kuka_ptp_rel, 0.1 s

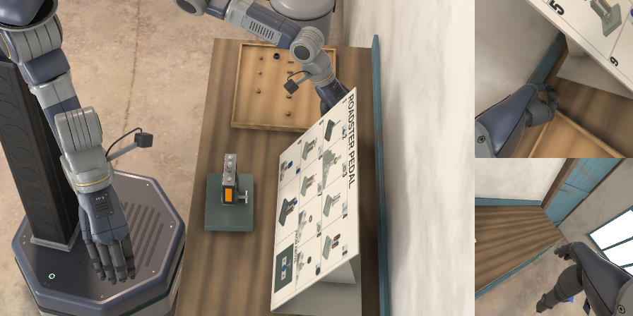R joints 41 34 9 118 -9 -114 -1, 341 -500 312, 0 0 -100, 57 -82 0, 96, tips 15 -12 123, 21 106 124, 4 106 125, -13 107 122, -28 104 102. L joints 8 41 -30 41 27 -46 -14, 641 127 17, -6 3 -100, -93 37 6, 0, tips 33 -78 94, 29 -110 121, 5 -40 64, -10 -37 59, -22 -37 55. Torso joints 669. Base. Camera 715 -1166 1524, -14 60 -79, 97 25 1

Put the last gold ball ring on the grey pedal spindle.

L: PTP_REL {A1 0.68, A2 -1.74, A3 -0.26, A4 2.80, A5 -1.13, A6 -0.91, A7 0.84}
